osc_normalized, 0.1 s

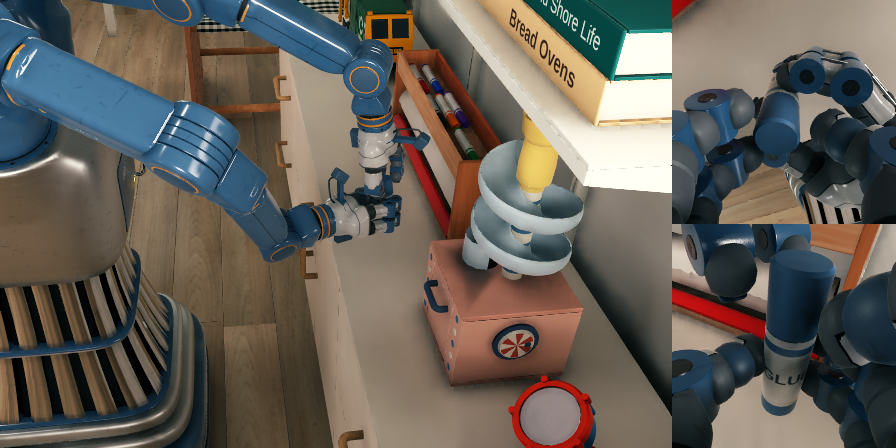R 629 -100 95, 93 38 -4, 38 -92 11, 18, tips 0 -20 115, 13 21 117, -17 20 117. L 623 -101 148, 18 5 -98, -45 -88 -13, 28, tips 0 26 115, 16 -25 117, -17 -24 117. Camera 372 -1107 805, 14 80 -59, 99 -15 3

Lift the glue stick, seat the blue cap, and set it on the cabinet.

[0.000, 0.000, 0.000, 0.000, 0.000, 0.000, 0.95, 0.000, 0.000, 0.000, 0.000, 0.000, 0.000, 0.000, 0.000, 0.000, -0.003, 0.000, 0.026, 0.000, 0.000, 0.000, 0.46, 0.000, -0.008, 0.006, 0.000, 0.000, 0.000, 0.000, 0.000, 0.000]
